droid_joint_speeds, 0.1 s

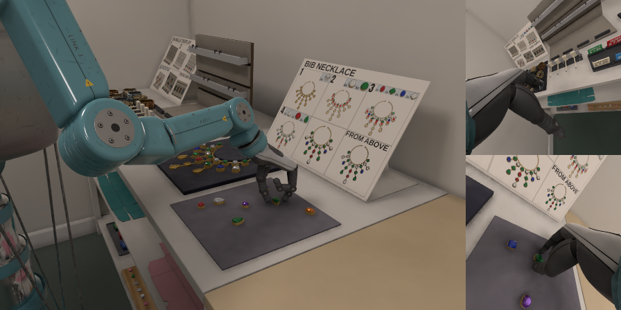R joints -8 32 12 94 5 -63 52, 369 -532 15, 0 0 -100, 61 -79 0, 13, tips 15 27 124, 15 67 125, 6 43 74. L joints 8 40 -1 143 32 -101 32, 372 283 238, 0 0 -100, -100 0 0, 96, tips 15 12 123, 21 -106 124, 4 -106 125. Torso joints 399. Base. Camera -297 -807 418, 80 47 -39, 51 -86 0

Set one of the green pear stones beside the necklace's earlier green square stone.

[0.00, 0.00, 0.00, 0.00, 0.00, 0.00, 0.00, 0.93, 0.000, 0.000, 0.000, 0.000, 0.000, 0.000, 0.000, 0.000, 0.000, 0.00, 0.00, 0.00, 0.00, 0.00, 0.00, 0.00, 0.00, 0.000, 0.000, 0.000, 0.000, 0.000, 0.000, 0.000, 0.000, 0.000, 0.000, 0.000, 0.000, 0.00]
